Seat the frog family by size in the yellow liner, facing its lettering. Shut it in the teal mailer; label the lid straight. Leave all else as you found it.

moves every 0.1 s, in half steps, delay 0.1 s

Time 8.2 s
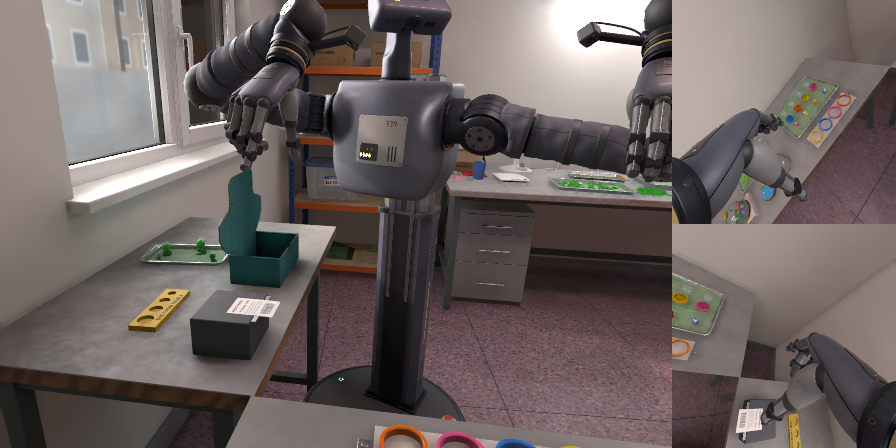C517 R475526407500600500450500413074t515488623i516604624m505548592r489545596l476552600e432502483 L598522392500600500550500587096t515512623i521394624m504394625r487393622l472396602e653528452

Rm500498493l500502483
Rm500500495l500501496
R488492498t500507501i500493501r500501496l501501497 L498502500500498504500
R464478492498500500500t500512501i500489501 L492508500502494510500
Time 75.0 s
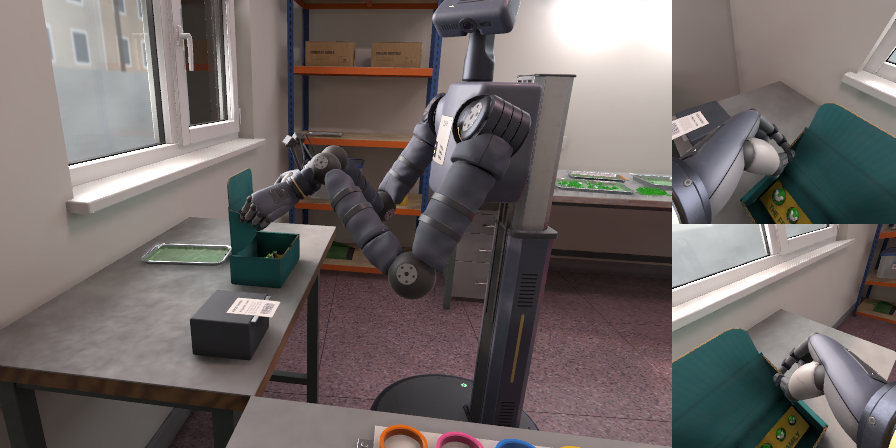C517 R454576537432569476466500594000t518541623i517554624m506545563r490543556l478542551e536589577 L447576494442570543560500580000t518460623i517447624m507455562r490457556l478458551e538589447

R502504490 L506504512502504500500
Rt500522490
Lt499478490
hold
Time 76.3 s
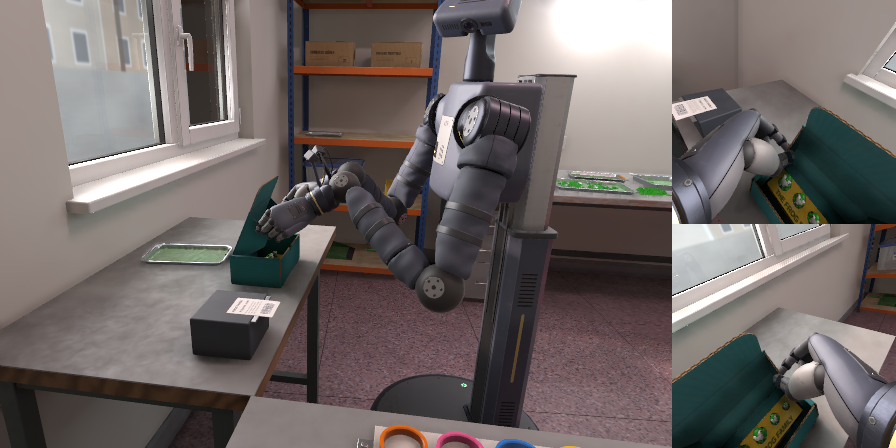C517 R463583535425561474467500594000t518539623i517553624m506545563r490543556l478542551e545594581 L457583493436561546559501581000t518461624i517446624m507455562r490457556l478458551e551593442

R522562488494496510500e546516526 L524562506508504508500
R514562488494496510500 L516560508508504508500
R508552490496496508500 L510552510508504506500
R504540492498496504500 L506540508506504504500
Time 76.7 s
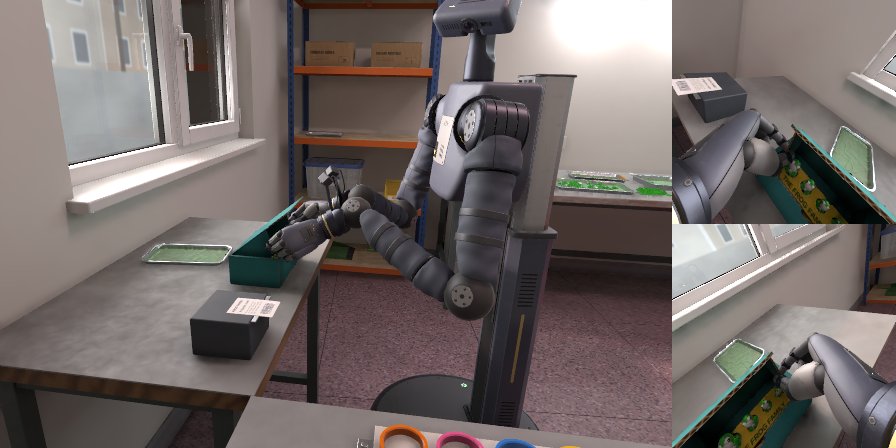C517 R468594534420553472467500594000t517539623i517553624m506545563r490543556l478542551e554597585 L462594493432554550559501581000t517461624i517447624m507455562r490457556l478458551e565596439

R500524494498496502500 L502524508
R498512494500494498500 L500512506500504498500
R496494496504492488500 L498494504494506490500
R492478500506490478500 L494478502486510482500
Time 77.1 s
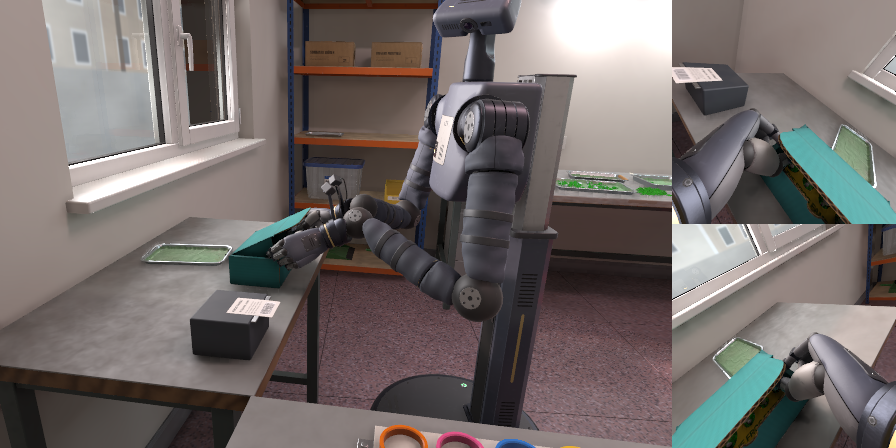C517 R468597533420552471466500594000t517539623i517553624m506545563r490543556l478542551e557598587 L462597493432552551560500580000t518461623i517447624m507455562r490457556l478458551e569596439

R488466502510490470500 L488466502480512474500
R486462502514488466500e446484484 L486462502478512470500t497476489e416480497
R482462502514486466500 L484462502478512470500
R480466502514488468500 L482466504478514474500
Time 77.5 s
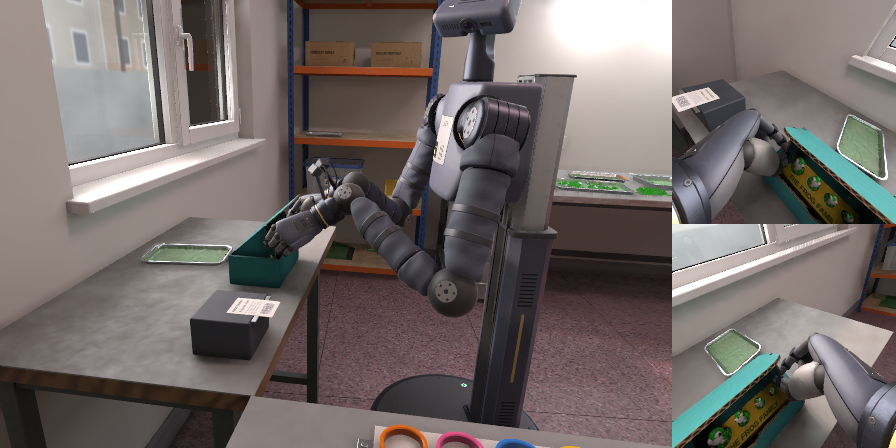C517 R466590535434569472461500592000t518539623i517553624m506545563r490543556l478542551e550596584 L460590492445570546564500577000t518461623i517447624m507455562r490457556l478458551e556594438

R482470500512488472500 L482470506480512476500
R486476498510488476500t499518492i503483492 L486476508482510480500t497482492i503518492
R490488498506492484500t499506498i501494498 L492486508490508488500t499494498i501506498
Rt500499500i501501500 L498496506496506494500t499501500i499500500
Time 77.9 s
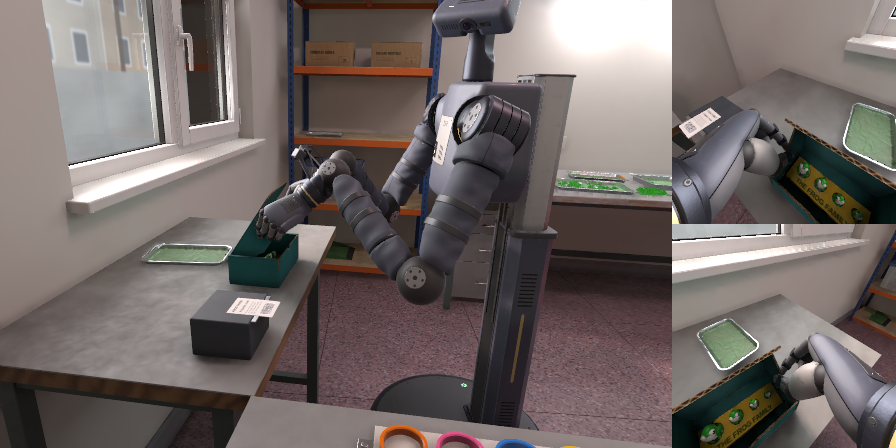C517 R464585536450582474456501590000t518539623i516554624m506545563r490543556l478542551e539591579 L457585492459583538568500573000t519461623i518446624m507455562r490457556l478458551e541589441

R500500496t499498500i500502500 Lt499502500i499499500
Rt499497500i500503500 Lt499503500i499497500
Rt499496500i500503500 Lt499504500i499497500
Rt498492501i499508501m500498503r500498503l500500503 Lt498509500i499492500m500501505r500501502l500501504
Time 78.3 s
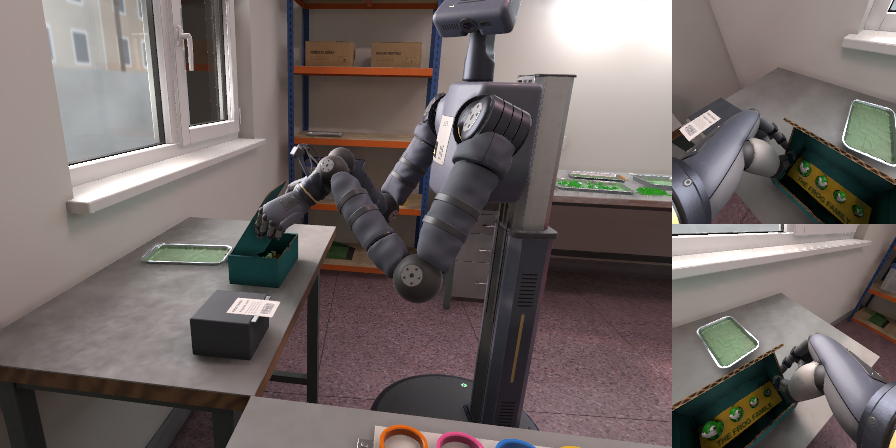C517 R464585535451583474455501589000t518536623i517558624m506545563r490543556l478542551e538590579 L458585493461584538569500572000t518464624i516442625m507455562r490457556l478458551e540588442

Ri499509501m500499504r500499503l500499503 Lt498507500i499490500m500501504r500502506l500501503
Ri498509501m500499507r500498506l501498506 Lt498505500i499490500m500501507r500501504l501502506
Rt499498500i499505500m500500506r500499504l501499503 Lm500500504l501501503
R502496502i500499500m500501504l500500503 L500496500t499501501i500501501r500500502l500500503
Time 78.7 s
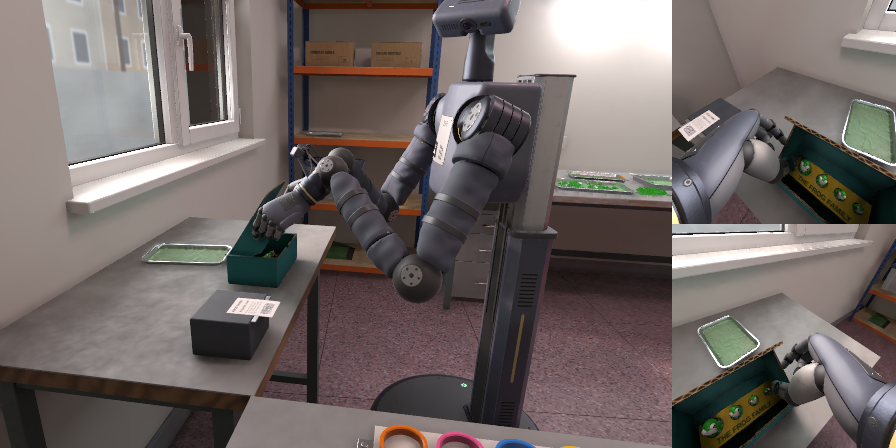C517 R464585535451583474455501589012t516529624i515568625m507543569r490541561l478540556e538590579 L458585493461584538570500572013t516471624i515431625m507457569r490459561l478460556e540588442

R510482508498502506500t499499500i500497500m500500502r500500502l500500502 L506482492504498504500i500504501m500500502l500500502
R520466516496502512500i500497500m500500502r500500502 L516466480508498510500i500504500r500500502l501501502
R534458520492506518500r500500502e516508524 L530458470514494516500m500500502r500500502l501500501
R544458520488508524500m500500502r500500502l501500501e524512526 L538458468518492520500m499500502r500500502l501500501
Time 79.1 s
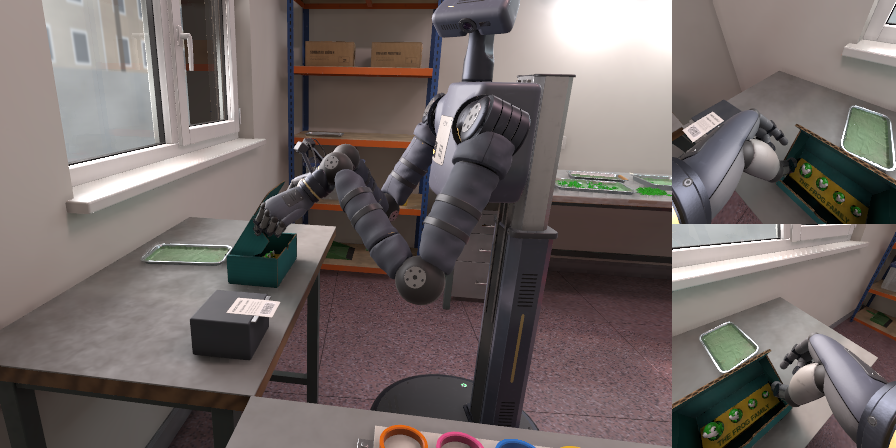C517 R466580537446580473456500590012t515528624i515567625m507543572r490541564l478540558e539591580 L459580490456580541569500573012t516472625i515434625m507457571r490459563l479461559e541588440

R534472514490506520500 L528472476514494516500m499500502
R518488506 L514486488508498508500m500500502r500501501
R502496502498502502500r500499501l500499501 Lr500501501
R498500502
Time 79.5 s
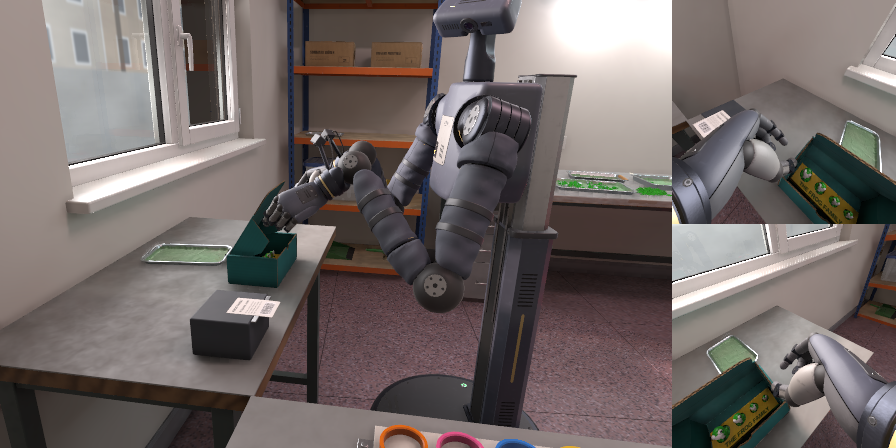C517 R472574540437572471459501591012t515528624i515566625m507543574r490541565l479540559e543593584 L464574486448572546566500575012t516472625i515434625m506457573r490459565l479461559e548590435

Lr500500501
hold
hold
Rt515506500i500508501m499500505r500500501
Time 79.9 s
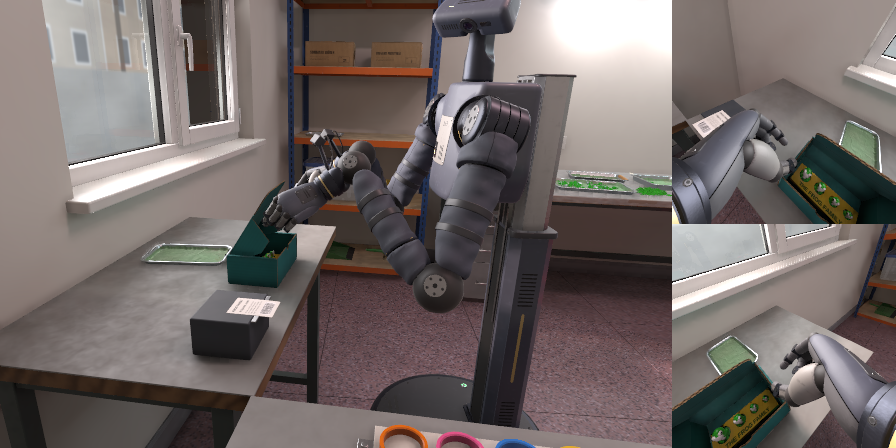C517 R472574540436571471459501591012t515528624i515566625m507543574r490540566l479539560e543593584 L464574486448572546566500575012t516472625i515434625m507457574r490460566l479461559e549590435

Rt539523492i500535498m498511532r499500517l500500504
Rt548542477i505561485m496554551r496527548l496509530
Rt533554462i510561473m497597528r493579545l487543544
Rt502555457i509536478m500595492r494597513l479576522
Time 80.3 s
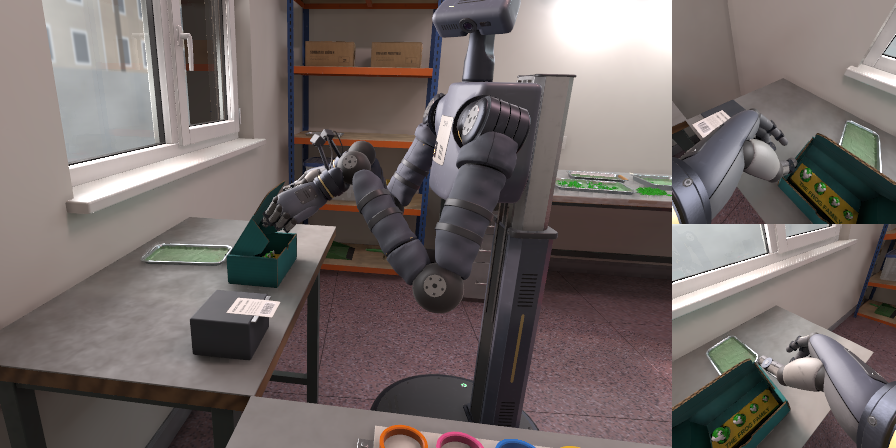C517 R472574540436571471459501591023t563559610i518616618m503576623r488552605l479542581e543593584 L464574486448572546566500575012t516472625i515434625m507457574r490460566l479461559e549590435

Rt491534471i506514488r496573482l485572493
Rt493512490i503506495m502511492r500523488l495535486
Rt500497503i498493507m500495505r500503498l500510492
Rt498485511i491463524m499454520r501479512l501496503
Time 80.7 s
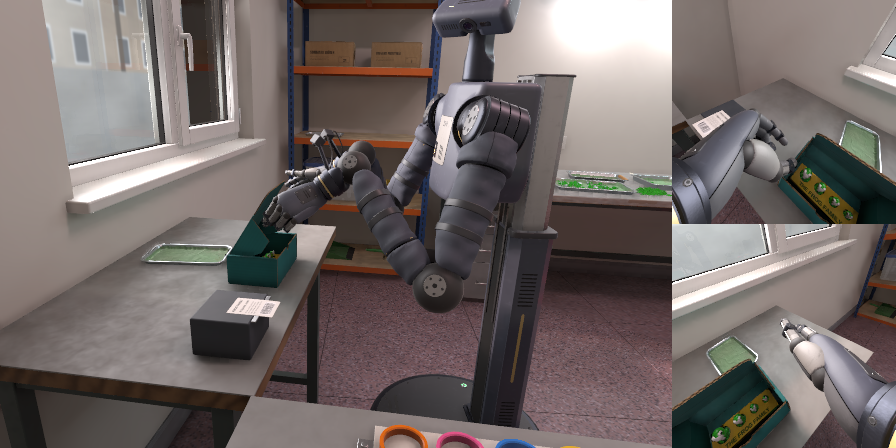C517 R472574540436571471459501591030t561601575i526641600m504648608r483638604l459618590e543593584 L464574486448572546566500575012t516472625i515434625m507457574r490460566l479461559e549590435

Rt487473513i490430527m500411501r504430509l506461514
Rt475462507i495426514m502409463r506409474l515427496
Rt467461495i500446500m503447453r506433450l516432467
Rt475471492i502473496r502475456l504465460
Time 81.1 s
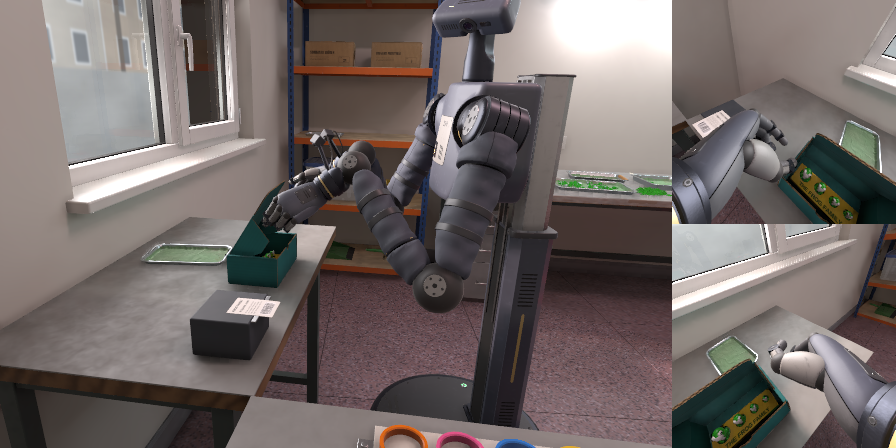C517 R472574540436571471459501591000t541568589i516565628m505549595r488550598l473558597e543593584 L464574486448572546566500575012t516472625i515434625m507457574r490460566l479461559e549590435

Rt486484494i501492498r501497482l505492477
Rt495494498i501496499m500499494r500500494l503500494
R498500502500498500500t498497498m500500495l501500495 L502500502498500502500t499501499i500499500
R482504514500490498500r500500499 L502500506494502508500e504496490
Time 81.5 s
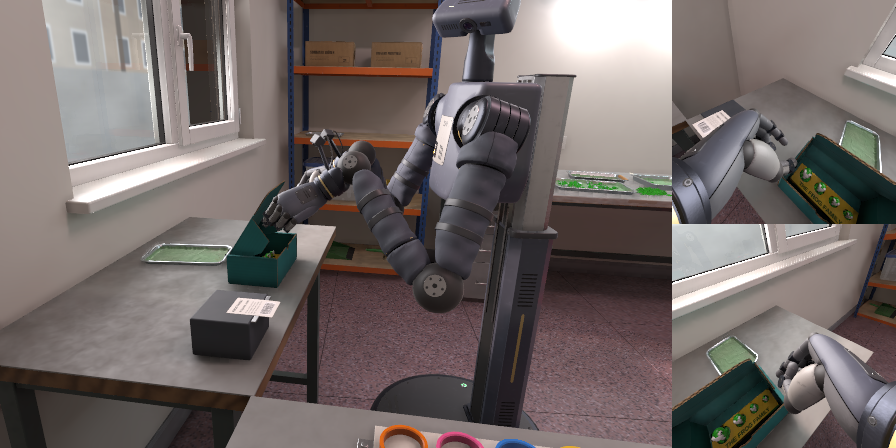C517 R472574540436571471459501591000t522545582i517549625m506543576r490540567l477538563e543593584 L464574486448572546566500575012t516472625i515434625m507457574r490460566l479461559e549590435

R464510528498482494500t499499499 L502502512488506514500
R446516542496474492500 L504502520482510520500t500501500
R434518551496470492500e499486570 L508502526478512524500
R430518551496468492500e493480570 L510502530476512524500
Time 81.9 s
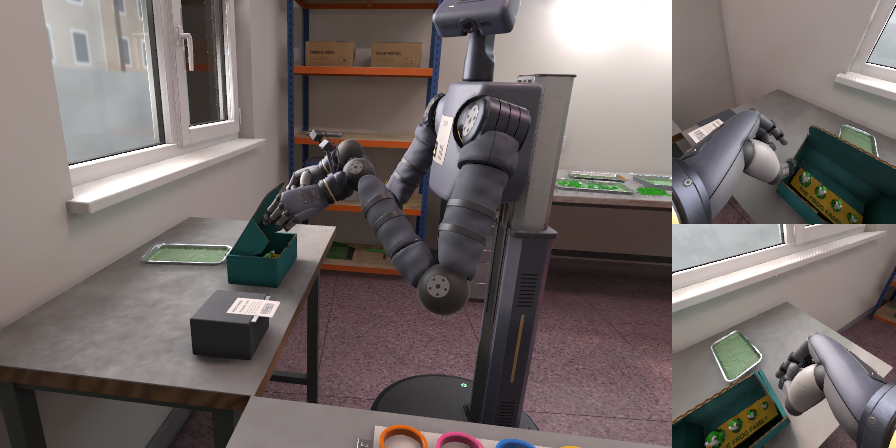C517 R463577546445574461446505584000t521544580i517548625m506543574r490540566l477539559e543592591 L465574489442570542569516571014t515473624i515433625m507457574r490460566l479461559e550590433

R430518547494468494500e491478562 L512500532476512524500
R430518543494468494500e486476554 L514500534476512524500
R430516537496468494500e480472544 L514498536476512524500
R434516527496468492500e474468532 L516496536476514522500
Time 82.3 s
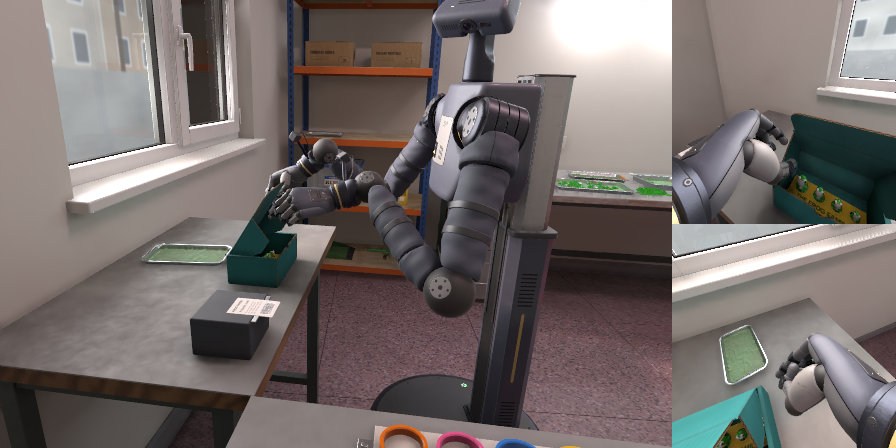C517 R449581555460575447428511569000t521544580i517548625m506543574r490540566l477539559e541587604 L467574496433565535570540559014t515474624i515433625m507457574r490460566l479461559e553590431

R436516515496468492500e468468522 L516496536476514522500
R442516497496468492500 L516494536476514522500
R450516478498468492500 L516492536474512522500
R462514450502468492500 L514486534474514520500
